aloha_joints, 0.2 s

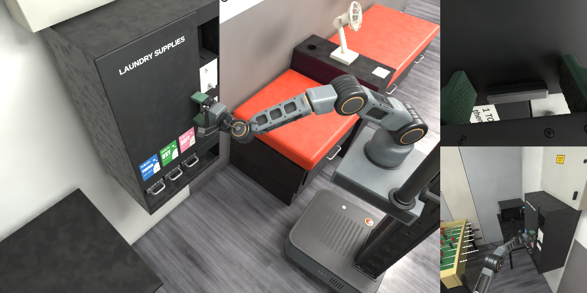R joints -46 52 65 -114 51 35, 654 424 1156, 100 2 0, 0 1 100, 94. Torso joints 544. Camera 99 999 1898, 40 -50 -77, -78 -62 0
[-0.803, 0.899, 1.136, -1.992, 0.882, 0.608, 1.00, 0.544]

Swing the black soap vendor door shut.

[-0.811, 0.881, 1.170, -1.998, 0.896, 0.622, 1.00, 0.544]
